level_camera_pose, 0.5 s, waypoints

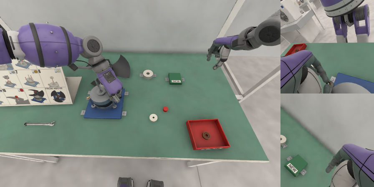R 304 336 395, 0 100 0, -15 0 99, 22, tips 15 21 124, 15 73 126, 7 43 74, -10 40 66. L -122 448 285, -7 100 0, -73 -5 68, 0, tips 17 -35 106, 19 -55 108, 6 -45 63, -11 -43 56. Base. Head 4 55. Camera 538, 0 82 57, 100 0 0
R576584349500600500485500599022t500500500i500500500m500500500r500500500 L469612321493600500427495568000t500500500i500500500m500500500r500500500 B500500500 E500500

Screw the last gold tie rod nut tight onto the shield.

Ri500499500m500501499 L469612320495600506512495599000t501494498i501506497
